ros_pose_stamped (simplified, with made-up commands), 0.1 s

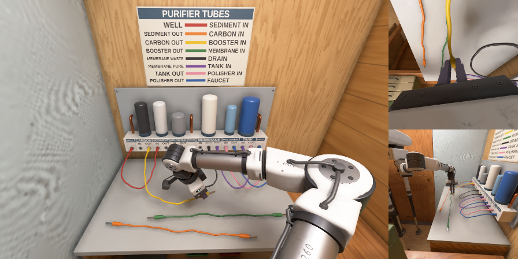R 689 -33 117, 18 -40 -90, 91 41 0, 13. Base. Head 0 28. Camera 261 0 619, 88 0 -47, 0 -100 0
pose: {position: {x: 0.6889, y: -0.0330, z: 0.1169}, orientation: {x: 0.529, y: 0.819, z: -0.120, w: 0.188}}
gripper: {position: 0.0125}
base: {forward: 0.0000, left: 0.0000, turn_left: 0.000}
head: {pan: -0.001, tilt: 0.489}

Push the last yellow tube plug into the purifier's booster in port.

pose: {position: {x: 0.7208, y: 0.0034, z: 0.1339}, orientation: {x: 0.416, y: 0.881, z: -0.098, w: 0.204}}
gripper: {position: 0.0004}
base: {forward: 0.0001, left: 0.0001, turn_left: 0.000}
head: {pan: 0.001, tilt: 0.490}
